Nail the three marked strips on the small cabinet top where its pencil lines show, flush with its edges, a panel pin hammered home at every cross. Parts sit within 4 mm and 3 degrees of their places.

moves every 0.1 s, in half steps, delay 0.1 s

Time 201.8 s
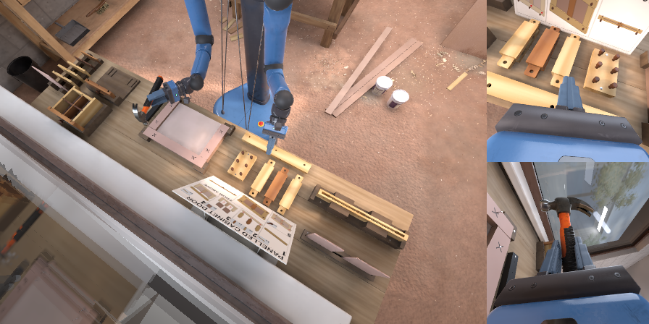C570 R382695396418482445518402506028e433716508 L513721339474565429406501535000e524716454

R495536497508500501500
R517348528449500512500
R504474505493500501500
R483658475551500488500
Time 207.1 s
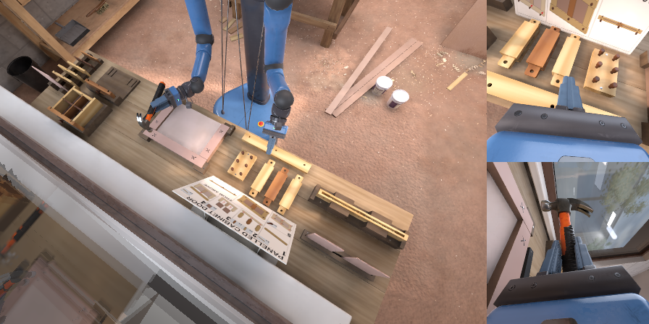C570 R381707395419490442515401495028e433716509 L513721339474565429406501535000e524716454

R500498500
hold
hold
R509482495497496502500
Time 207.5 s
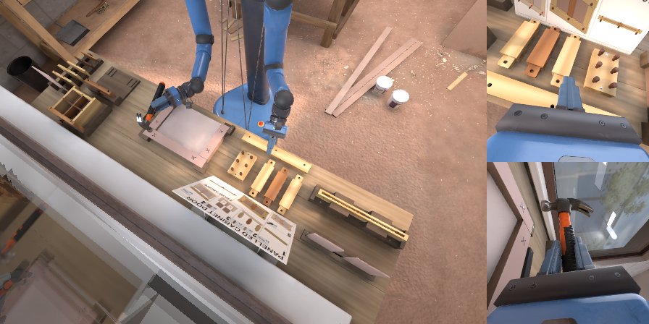C570 R381707395419490442515401495028e433716509 L513721339474565429406501535000e524716454

R523468487494492502500
R545462473491488502500
R566460458487482503500
R582454449485476504500
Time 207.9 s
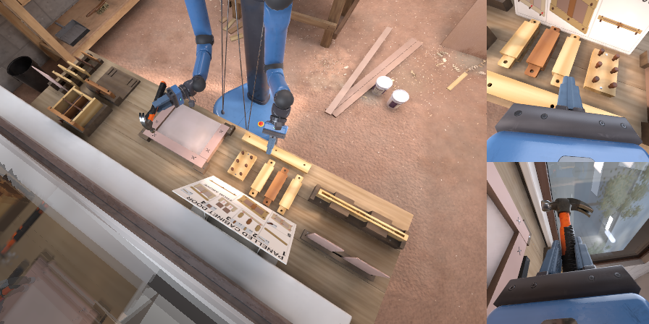C570 R388701390424487436516401500028e433716508 L513721339474565429406501535000e524716454

R591452444485474504500
R594450444484474502500
R592452446484474502500
R581458451487476503500
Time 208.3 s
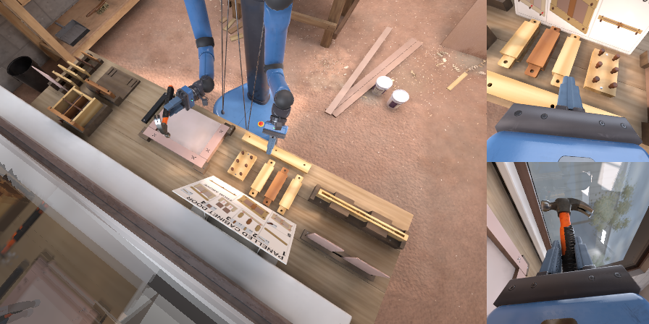C570 R408691378438478425517402514028e434716501 L513721339474565429406501535000e524716454

R568464460488480501500
R549472472491486502500
R530504477501492504500
R511628459542496508500
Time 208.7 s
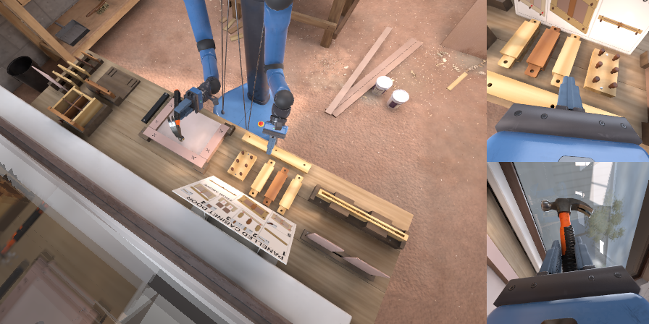C570 R422685369449473418516404522028e436715495 L513721339474565429406501535000e524716454

R497712451571498513500
R496538495510500503500
R503346536444500490500
R503462510488500497500
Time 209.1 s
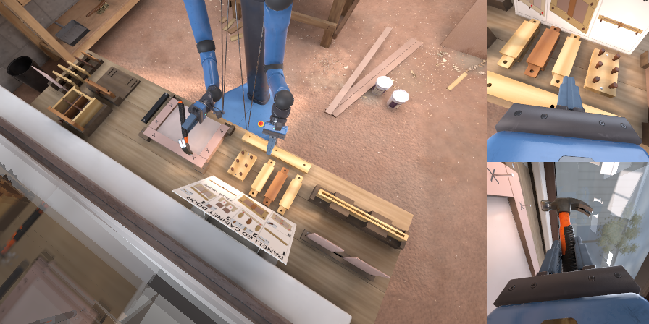C570 R422701365451485414519402506028e436715493 L513721339474565429406501535000e524716454

R495654471551500511500
R495552491514500505500
R502346532446500489500
R503444513483500495500
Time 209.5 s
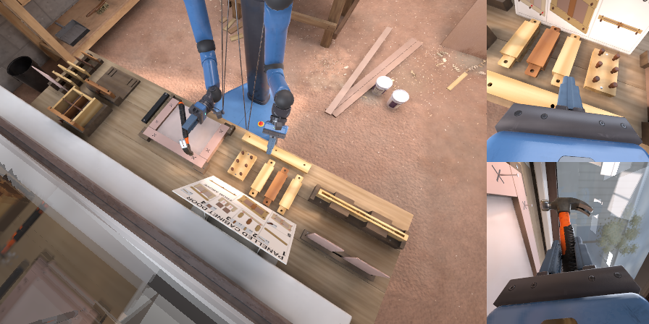C570 R422702365451486414519402505028e436715493 L513721339474565429406501535000e524716454

R496652472551502511500
R496572488521502507500
R503352530447498491500
R502426516475498494500
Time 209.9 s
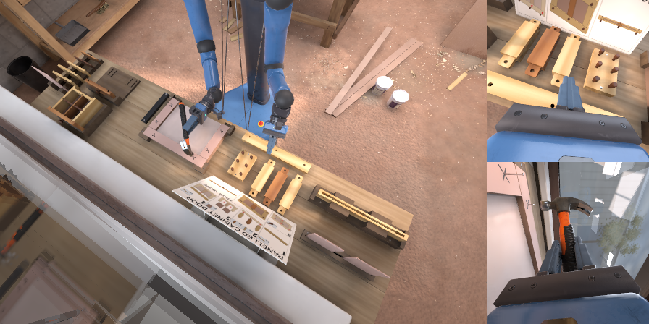C570 R422704364450487414520402504028e436714493 L513721339474565429406501535000e524716454

R495642474547502509500
R495590484528502506500
R504360528450498491500
R503408520469498493500
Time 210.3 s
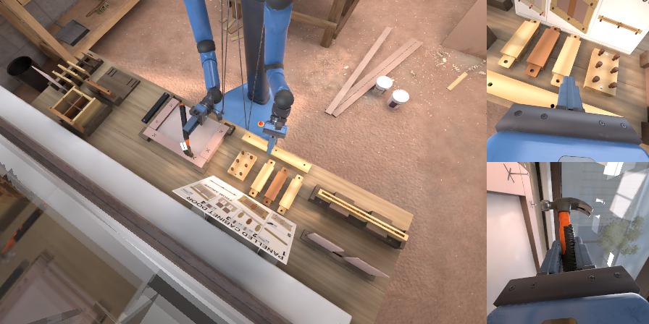C570 R422706364450488414519402502028e436714493 L513721339474565429406501535000e524716454

R497626477543502509500
R497610480535502508500
R503386523458500492500
R503380526463498491500
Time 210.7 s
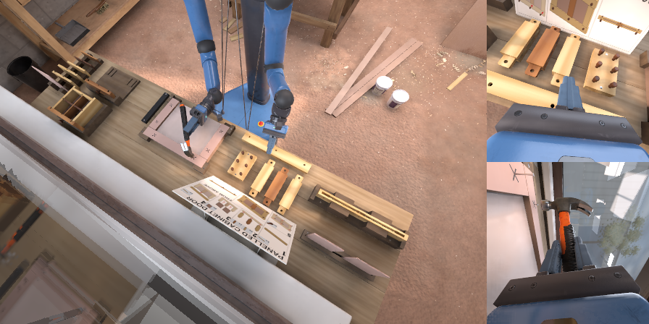C570 R422709364450490414520402500028e437714492 L513721339474565429406501535000e524716454

R498584484529500505500
R496636475543502509500
R501436514475500497500
R505356529451498490500
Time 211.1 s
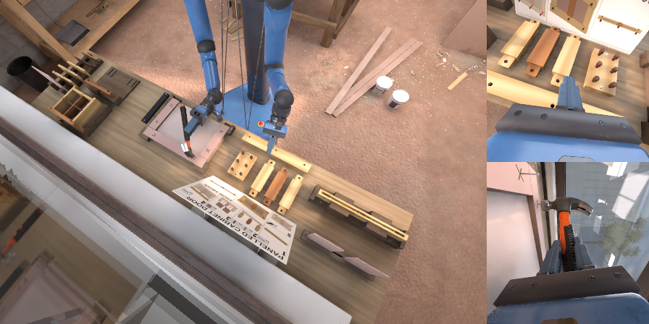C570 R422711364450492414520402497028e437714492 L513721339474565429406501535000e524716454

R501536494512500503500
R495654471550502512500
R500488503493500501500
R505346532447498488500
